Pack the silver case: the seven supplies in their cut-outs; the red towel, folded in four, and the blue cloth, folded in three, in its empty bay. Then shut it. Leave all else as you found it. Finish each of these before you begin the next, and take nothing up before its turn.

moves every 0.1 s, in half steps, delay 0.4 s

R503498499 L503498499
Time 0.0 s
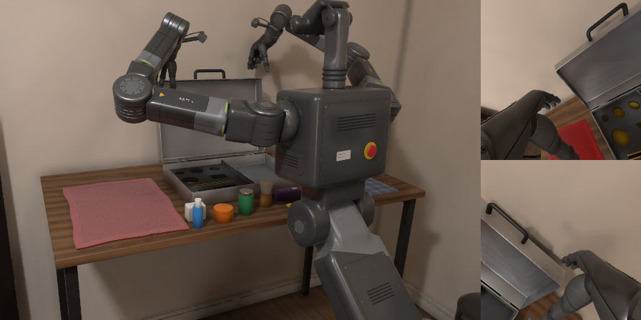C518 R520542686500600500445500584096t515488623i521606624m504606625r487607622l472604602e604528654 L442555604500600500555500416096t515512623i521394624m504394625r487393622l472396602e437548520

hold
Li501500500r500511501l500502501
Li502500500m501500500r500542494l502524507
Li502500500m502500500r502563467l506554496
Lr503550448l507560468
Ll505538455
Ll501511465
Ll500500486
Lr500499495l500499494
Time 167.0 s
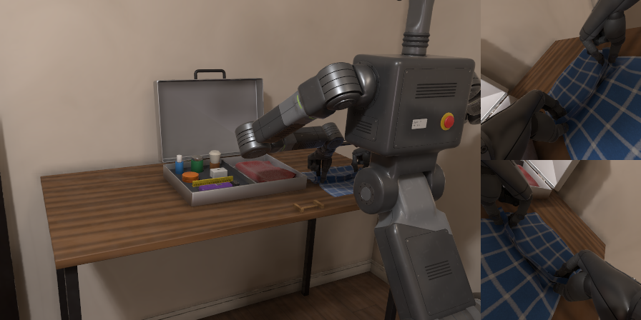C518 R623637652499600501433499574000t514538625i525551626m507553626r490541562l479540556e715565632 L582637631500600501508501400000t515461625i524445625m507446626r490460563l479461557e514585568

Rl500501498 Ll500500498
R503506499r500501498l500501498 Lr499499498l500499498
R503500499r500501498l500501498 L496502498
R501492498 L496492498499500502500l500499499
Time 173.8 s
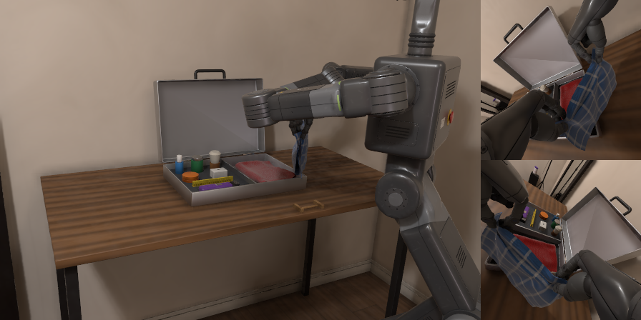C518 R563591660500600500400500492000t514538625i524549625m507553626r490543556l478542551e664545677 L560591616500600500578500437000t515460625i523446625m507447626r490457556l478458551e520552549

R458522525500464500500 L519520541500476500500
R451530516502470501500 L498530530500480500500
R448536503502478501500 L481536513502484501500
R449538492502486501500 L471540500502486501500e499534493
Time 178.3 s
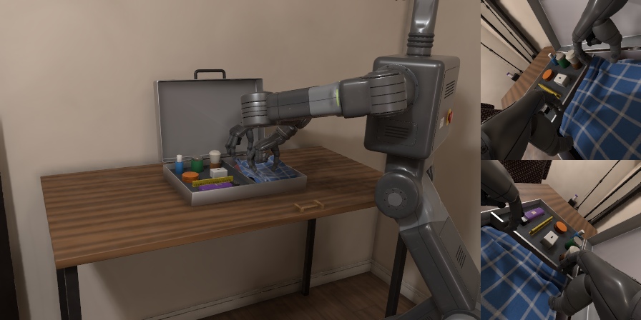C518 R506618651499600500414500449051t515514625i524580626m506580625r490540566l479539560e602562660 L526618611500600500600500498052t515487624i524420625m507420625r490460566l479461559e516555541

hold
R502496496 L501498498
hold
hold
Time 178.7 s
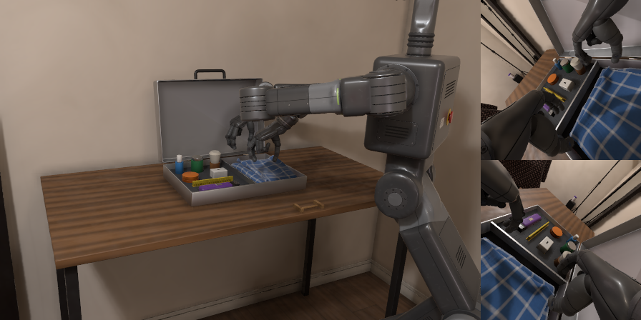C518 R506612651500600500414500449053t515513625i524581626m506581625r490540566l479539560e603559662 L526611611500600500600500498054t515488624i524419625m507419625r490460566l479461559e515552541

L501498498
hold
hold
R503498497
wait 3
R503504497t500502500i500498500m500498500
R507510499t500505500r500500499
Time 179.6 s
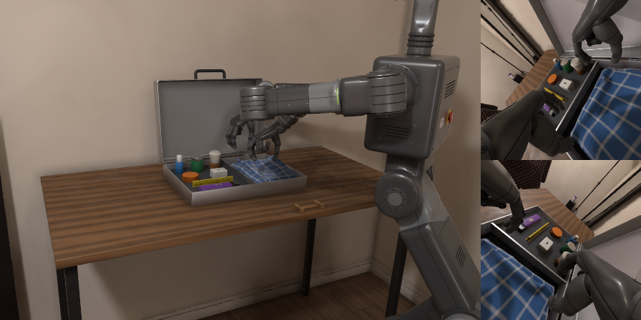C518 R506611651500600500414500449053t515513625i524581626m506581625r490540566l479539560e603559662 L526611611500600500600500498054t515488624i524419625m507419625r490460566l479461559e515552541

R511514500t500502500r500501500
R513516499499500502500t500505500i500494500m500495500r500501500e510504507
R513516499t500504500r500500501
R513516501499502502500t500504500i500494500m500495500r500499500
R512518499t500504500i500495500m500495500
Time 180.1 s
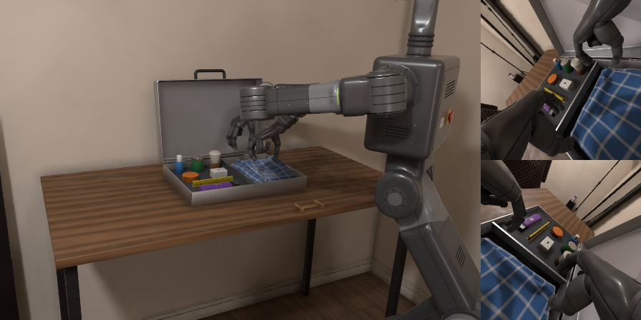C518 R507613651500600500414500449049t515515625i524580626m506580625r490540566l479539560e604560662 L526611611500600500600500498054t515488624i524419625m507419625r490460566l479461559e515552541

R511518500t500504500i500494500m500495500
R513518499499500502500t500504500m500495500
R513516499t500505500i500494500m500495500
R513516499t500505500m500495500
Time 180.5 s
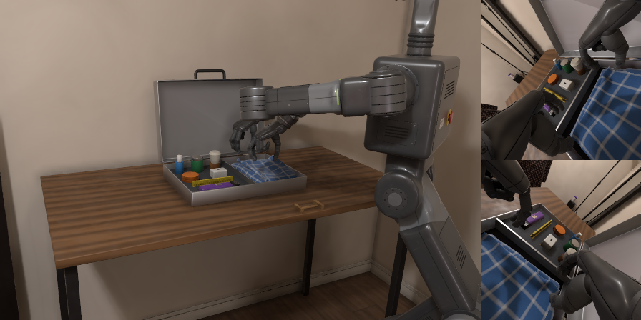C518 R510617651499600499414499449039t515520625i524573626m506574625r490540566l479539560e607561663 L526611611500600500600500498054t515488624i524419625m507419625r490460566l479461559e515552541

R511518500t500505500i500494500m500495500
R511522500t500505500m500495500
R511522500499502502500t500505500m500496500
R509524500t500502499i500497499m500499500
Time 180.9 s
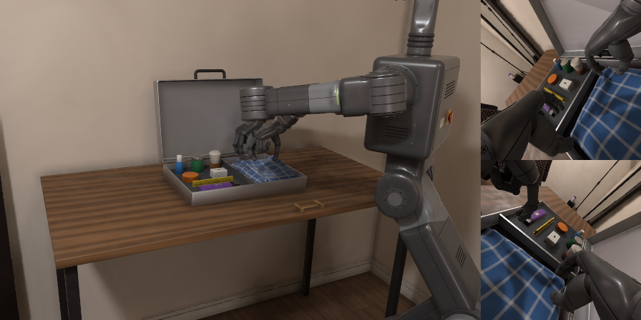C518 R512621652498600499414497450027t515525625i524566626m506568625r490540566l479539560e609564664 L526611611500600500600500498054t515488624i524419625m507419625r490460566l479461559e515552541

R507528499t500507498i499496499m500497499r500501498l500501499
R503526497t499502500i500500499m500499500r500501500l500501500
R502524496i500501500
Rt500498500i501500500r500500501l500500501
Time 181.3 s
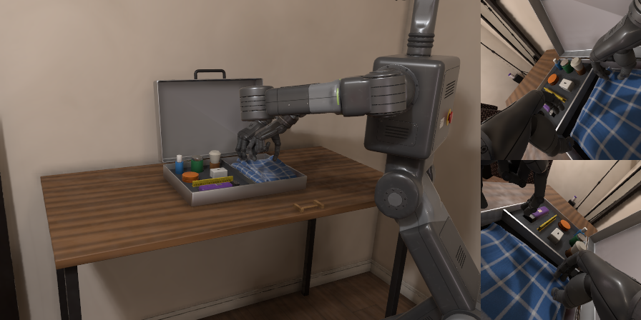C518 R514626652497600498413497450016t516531625i524561626m506562625r490540566l479539560e611566664 L526611611500600500600500498054t515488624i524419625m507419625r490460566l479461559e515552541

Rt501504499i500496500m500498500r500500499l500500499
R501500498t501508498i499495499m500496499r500500497l500500497
Rt501507498
Rt500503499r500500497l501500497
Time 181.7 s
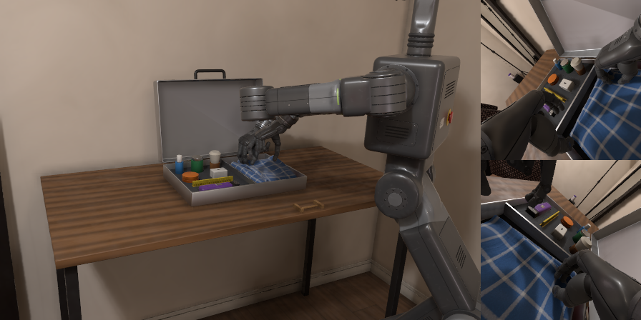C518 R514631652497600498413496450011t515534624i523560625m506560625r490541566l479540559e611569663 L526611611500600500600500498054t515488624i524419625m507419625r490460566l479461559e515552541

Rt500498500i500500501m500499500r500500497
Rt499497501i501501501m500500501l500500498
Rt499496502r500501498
Rr500501500l500500501
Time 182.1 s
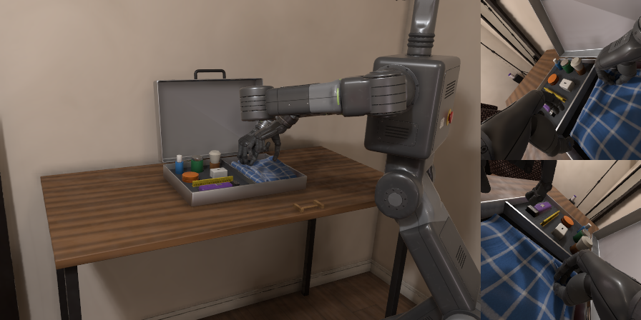C518 R514631652497600498413496450001t516540622i523555624m506558624r490541563l479540557e611569663 L526611611500600500600500498054t515488624i524419625m507419625r490460566l479461559e515552541

Rr500500501
Rt500499500r500500502
R500500496r500499502l500500502
R494500493
R489498491r500500502
R485498489
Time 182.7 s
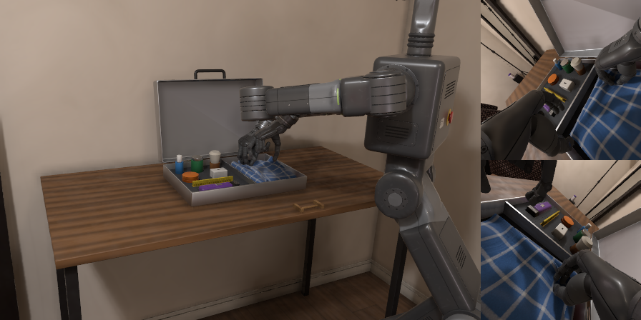C518 R514631652497600498413496450004t515537624i524555625m506557625r490541562l479540556e611569663 L526611611500600500600500498054t515488624i524419625m507419625r490460566l479461559e515552541

R483498488
R483498490l501500501
R483496490
R483496488
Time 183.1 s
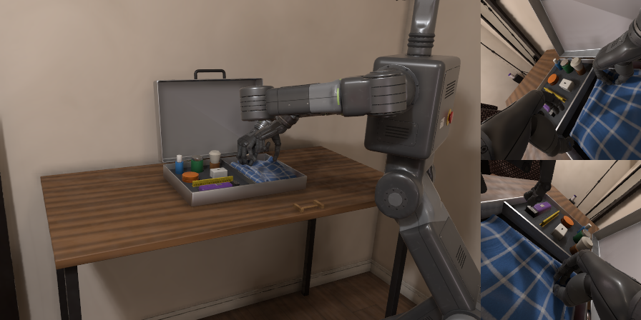C518 R513631651497600498413497450005t515536624i524555625m506556624r490541564l478540558e609569662 L527611611500600500600500498054t515488624i524419625m507419625r490460566l479461559e515552541

R485498489
hold
hold
hold
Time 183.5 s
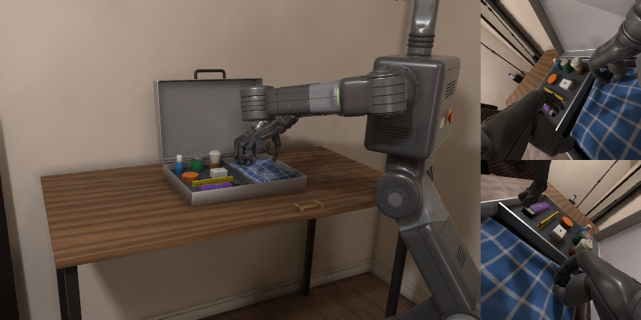C518 R509631650497600498413497450005t515535624i524555625m506556625r490541564l479540558e606569660 L526611611500600500600500498054t515488624i524419625m507419625r490460566l479461559e515552541

hold
R499488497 L491490496501502503500
R499474497 L479478493502506505500
R501458498t500499500i500502500m500502500r500500501 L459460488503514508500
R505448498t500498500i500504500m500503500l500499501 L445444486503520512500t500499500i500501500m499501500e473452457
R507436499t500494500i500509500m500507500 L435430493504526515500
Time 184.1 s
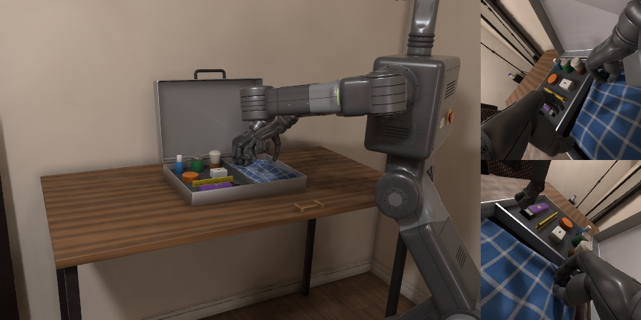C518 R508631649497600498413497450006t515535624i524555625m506556625r490541564l479540558e605569659 L526611611500600500600500497054t515488624i524419625m507419625r490460566l479461559e515552540

R513428501t500497501i500505501m500504501r500499501 L431422502505528518500t500498500i500502500m500502500
R526430510t500494500i500507500m500506500 L434420516509530519500t500495500i500502500r500500499
R541442516499504497500t500496500i500504500m500504500 L441420529512530523500t500498500i500502500m500502500r499500500
R565460527499506497500e560476538 L450422543514530522500t500497500i500502500e496460479
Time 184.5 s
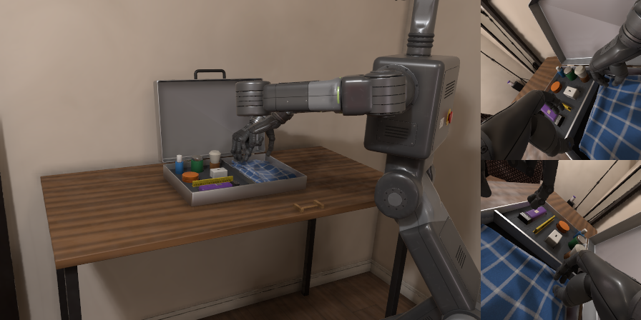C518 R508623649497600498413496450010t515534624i524558625m506559625r490541565l479539559e607565662 L517603609493600502599507487053t515487624i524419625m506419625r490460566l479461559e510544533

R585476536501508498500e585482540 L459426552514528522500t500492499i500505500m500504500r500499498l500500498e498464490
R599488544501508498500e599486538 L464428561517528521500t500499500i500501500m500500501r501500500l500500501e501472498
R602490546499510497500 L469430565517528521500t500495500i500503500m500503500r500500499l500501500
R604492547499510497500 L467430569517528521500t500501500i500501500m500502500r500500501l500500501
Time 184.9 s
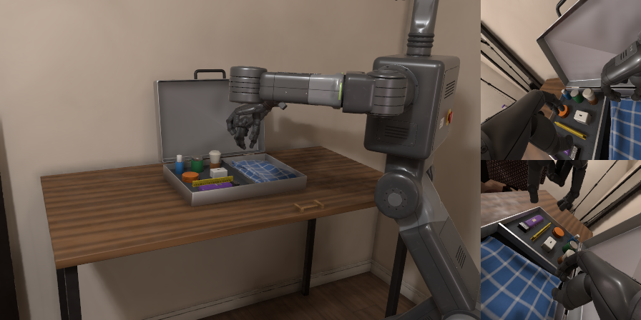C518 R514610652497600499412497452023t515528624i524566625m506566625r491540566l479539559e615559668 L503587614481597511592522468048t515484624i524421625m506421625r490460566l479461559e508535526

R603492544501510498500 L467432569517528521500t500497500i500502500
R603492544501510498500 L467432569519528522500t500492499i500504500m500504499r500499498l500500499
R601490543501510498500 L468432567519528522500t500498500m500504500r500500501l500500501e506490516
R597492543499508497500 L468432567520528520500t500498500i500502500r500500501l501500500e507490518
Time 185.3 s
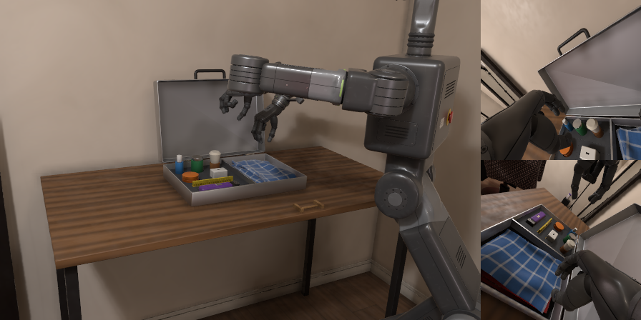C518 R534608661498600499409498458024t515527624i524567625m506567625r491540566l479539559e636556675 L496573627471592526580538454040t515479624i524425625m506424625r490460565l479461559e508530527

R589492540499508497500 L468432567520528520500t500501500i500502500l500500501e508494521
R568494528501506498500 L467432569519528522500i500501500e511498529
R543494517501504498500 L465432568517528521500t500494499i500503499m500503499r500500498l500500499
R521498507 L467438564518528519500t500502500i500499500m500501500r499500500l501500500
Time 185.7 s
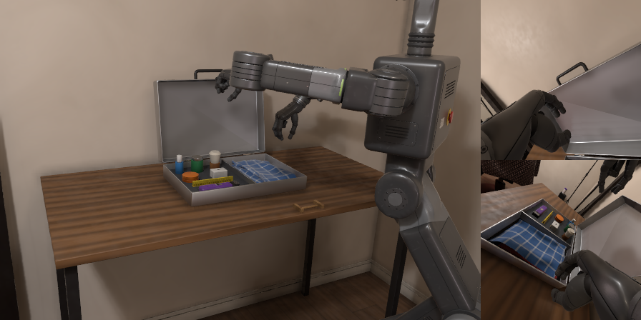C518 R555606671499600500407499464024t515527624i524567625m506567625r491540566l479539559e656553677 L488559642464583542563555445032t515475624i524429625m506428625r490460566l478461559e509528529

L470442557517524516500t500497500i500502500m500502500r500500499l501500499
L477458542512518512500t500501501i500500501r500500501l500500501
L488470527509512509500t500499500
R502496496 L495484511t500493498i500504499m500504499r500500499l500500499
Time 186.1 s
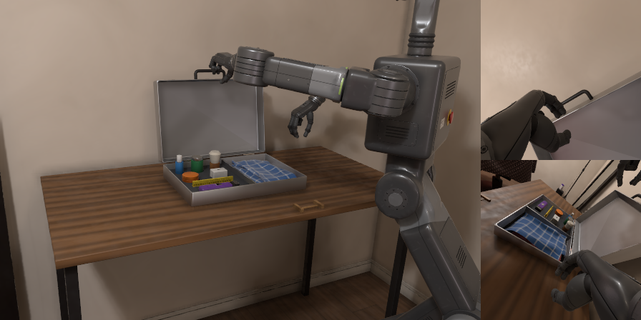C518 R567606676500600500405500468024t515527624i524567625m506567625r491540566l479539559e665550676 L482545657463572558542569441028t515473624i524431625m506430625r490460565l478461559e512527536

L499492502504502502500t500499500i500502500m500501500r500500501l501500500
Lt500495499i500504499m500502499r500500499l501500499
Lt500505501i500499500m500499500r500500501l500500501
Lt500504501i500499500m500499501
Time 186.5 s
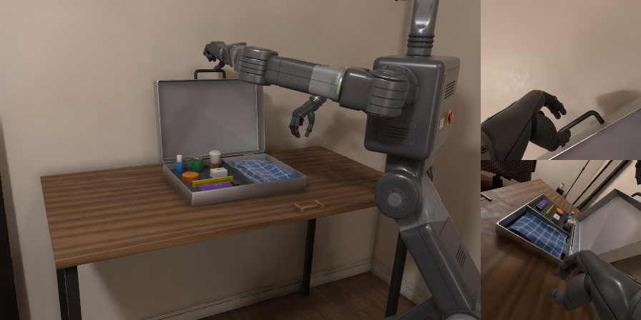C518 R567606677500600500405500468024t515527624i524567625m506567625r491540566l479539559e665550676 L478537666465565568530576442027t515473624i524431626m506431625r490460566l478461560e514528541

L497504501m500499501
L493512510
L489524524t500498500m500501500
L484534537t501493499i500503500m500503499r500500498l501500499
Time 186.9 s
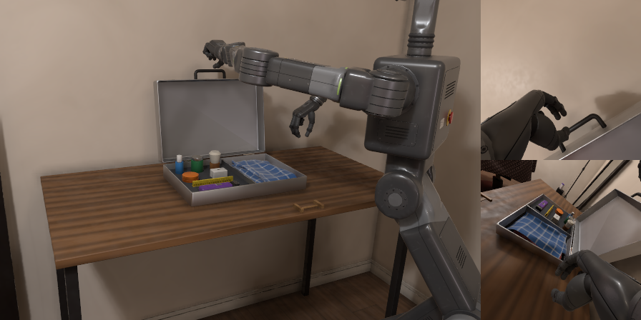C518 R568606677500600500405500468024t515527624i524567625m506567625r491540566l479539559e665550676 L477537666465564568529577443023t515471624i524434625m506433624r490460566l479461559e514528541

L481538538t500499500i500501500m500501500r500500499
L483532532500500500500t500496499i500502499m500502499l500500499
L489520519t499500500i500501500m500501500r500500501l500500501
L495506506t500497501i500503501m500504501l500500501
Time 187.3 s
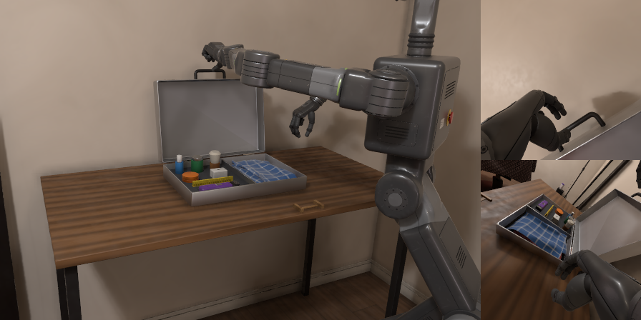C518 R568606677500600500405500468024t515527624i524567625m506567625r491540566l479539559e665550676 L476540670465564568529577443025t515473624i524433625m506433625r490460566l478461560e518531548

Lt500498501m500503501
L502498496i500504500m500504500
L504498491t500495499i500504499m500503499r500500499l500500499
L511496481t500499500i500502500m500502500r499500500l501500500
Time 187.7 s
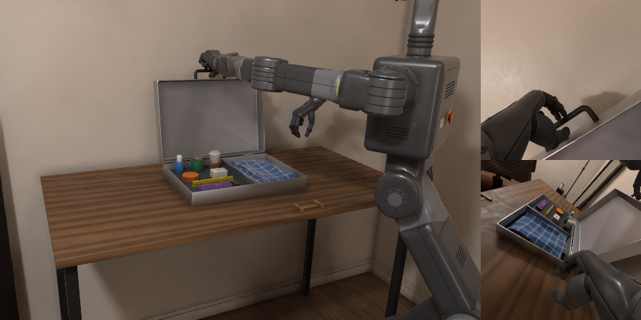C518 R568606677500600499405500468024t515527624i524567625m506567625r491540566l479539559e665550676 L472547677465564568529576443019t515469624i524435625m506435625r490460566l479461560e524534556

L516492465r499500500l501500500
L521488453502500501500r500500501
L530488437i500502499r501500500e453510424
L540488419504502502500e450514410
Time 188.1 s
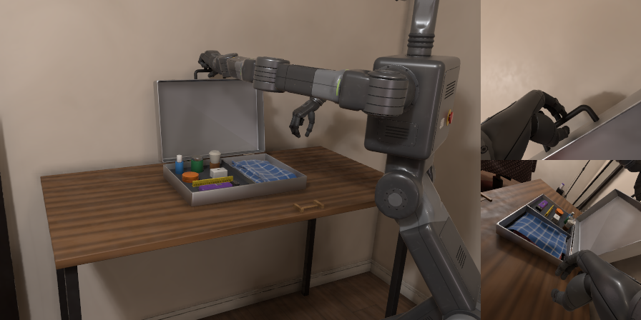C518 R568606677500600500405500468024t515527624i524567625m506567625r491540566l479539559e665550676 L473547676465564568529577443011t515465624i524440625m506439625r490460566l479461559e522535554

L548492403504502502500i499503499m500503499e452520396
L552500394504500502500e460520394
L554506393504500502500t500502500i499501500m500501499
L555514397504502502500
